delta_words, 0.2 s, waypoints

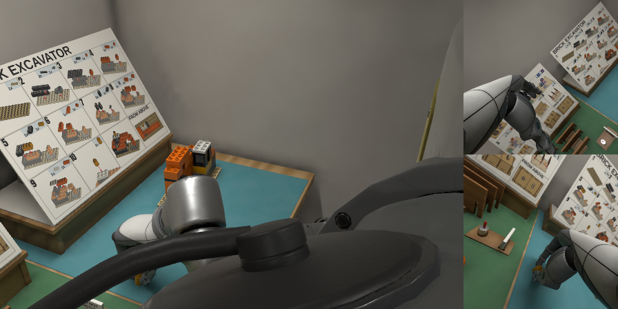R -170 558 544, -9 99 5, -84 -10 54, 3, tips 16 35 134, 18 61 136, 7 47 76, -11 43 68. L -341 211 404, 0 100 0, 77 0 -63, 104, tips 9 10 133, 25 -112 135, 6 -113 135, -11 -113 131. Base. Camera 581, 0 50 87, 100 0 0

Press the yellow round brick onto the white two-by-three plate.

R up 7 tipnear 1 ccw 1 close 3t501514495i502485495m500500497r500500498 L right 0 tipaway 0 B500500500
